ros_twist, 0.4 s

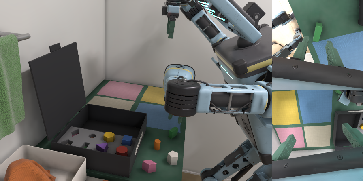R 405 -149 443, 0 0 -100, 0 100 0, 110. L 353 15 96, -1 0 -100, 78 -62 -1, 40. Base. Camera 509 960 629, 3 -92 -40, -100 -6 6

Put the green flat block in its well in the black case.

right_twist: {linear: {x: 0.000, y: 0.000, z: 0.000}, angular: {x: 0.00, y: 0.00, z: 0.00}}
right_gripper: {position: 0.110}
left_twist: {linear: {x: -0.001, y: 0.001, z: -0.092}, angular: {x: -0.02, y: 0.00, z: 0.02}}
left_gripper: {position: 0.040}
cmd_vel: {linear: {x: 0.000, y: 0.000}, angular: {z: 0.000}}
